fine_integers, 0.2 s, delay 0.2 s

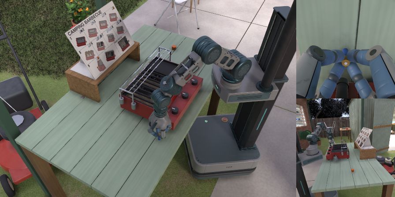R 532 327 52, 0 0 -100, 20 -98 0, 13, tips 0 -16 158, 16 0 158, 0 17 158, -16 0 158. Base. Camera 658 1142 1167, -6 -69 -72, -100 10 -1
53165,32654,5218,31247,3173,77,1335,0,-1580,15761,1630,0,15773,0,1654,15765,-1620,0,15769,0,0,0

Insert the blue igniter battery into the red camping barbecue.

53169,32651,5219,31245,3171,77,0,0,-1008,15516,762,0,15389,0,767,15379,-727,0,15381,1,0,-1
